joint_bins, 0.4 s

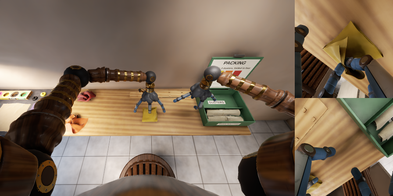R joints 72 75 -104 119 -110 86 48, 550 -347 159, 0 0 -100, -100 -3 0, 62, tips 0 -41 179, 146 0 157, 0 41 179, -146 0 157. L joints 19 73 -109 87 -83 79 67, 523 -20 64, -43 0 -90, 90 0 -43, 0, tips 0 11 177, 116 0 177, 0 -8 176, -115 0 177. Torso joints 459. Base. Head 0 56. Camera 109 -3 871, 55 0 -83, 0 -100 0

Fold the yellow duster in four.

128 128 128 128 128 128 128 81 128 128 128 128 128 128 128 128 128 128 128 128 119 122 131 100 137 135 108 0 128 128 128 128 128 128 128 128 128 128 128 128 128 128 128 128 128 128
